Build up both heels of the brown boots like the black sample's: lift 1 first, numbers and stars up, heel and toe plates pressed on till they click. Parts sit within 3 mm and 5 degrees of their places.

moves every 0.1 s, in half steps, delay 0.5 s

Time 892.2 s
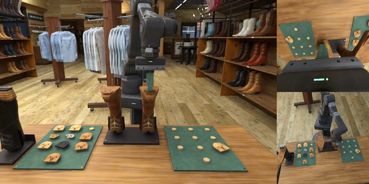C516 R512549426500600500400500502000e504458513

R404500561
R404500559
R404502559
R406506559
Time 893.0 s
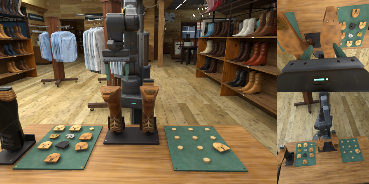C516 R476544448501600500400501502071e489447531

R427568541
R434580537
R442588532
R446592530
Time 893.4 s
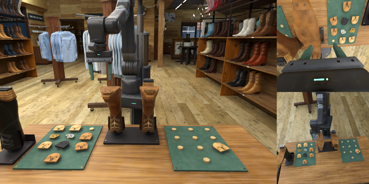C516 R456547460501600500400501502071e483445537

R450594530
R452594530
R454594527498500500500
R454594527
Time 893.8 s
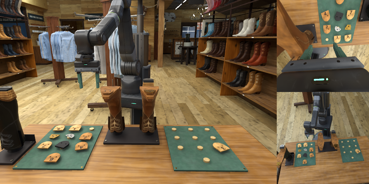C516 R440561469501600500400501502071e476447533

R454596527
R456594527
R460588525
R462578523
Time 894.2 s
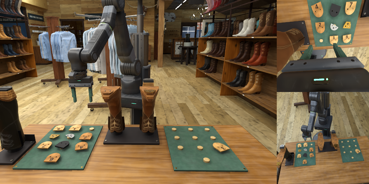C516 R428581475501600500400501502071e467453522

R471562518
R481544513
R491522509
hold
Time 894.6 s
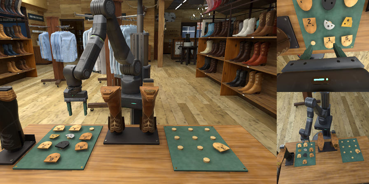C516 R418602481502600500400502502071e454463511

hold
hold
hold
hold
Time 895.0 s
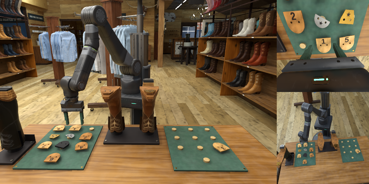C516 R412616485502600500400502501071e444473505

R502498500
R504498498
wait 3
R500512502500500502500
R500526502
